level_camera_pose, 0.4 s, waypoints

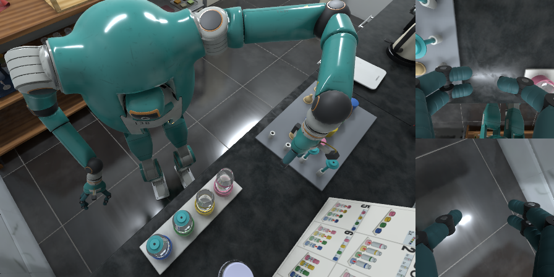R -505 1071 265, -20 86 -47, -91 -34 -25, 61, tips 0 -39 145, 12 39 146, -12 39 146. L 268 586 286, -1 100 -2, -74 -2 -67, 29, tips 0 24 129, 12 -23 131, -12 -22 131. Base. Camera 1536, 3 86 51, 100 -3 0
R374768316480586453409466475061t500500500i500500500m500500500 L567646321499600498426498433029t500500500i500500500m500500500 B500500500

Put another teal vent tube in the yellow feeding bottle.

L590650334499600498426499433029i500501500m500501500
